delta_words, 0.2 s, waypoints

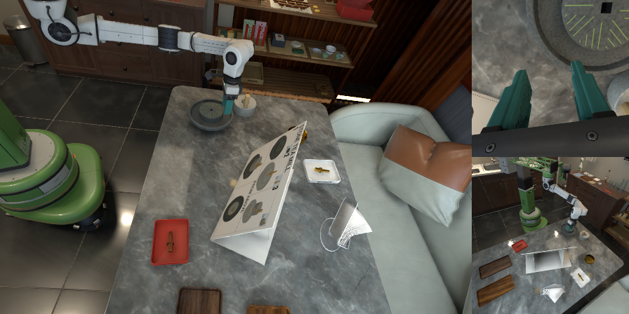R 50 665 794, -5 100 -7, -16 6 99, 45. Base. Camera 805, 10 78 62, 99 -13 0

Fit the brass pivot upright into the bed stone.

R right 11 up 4 away 34 tipaway 3 cw 6 tipright 2 B500500500
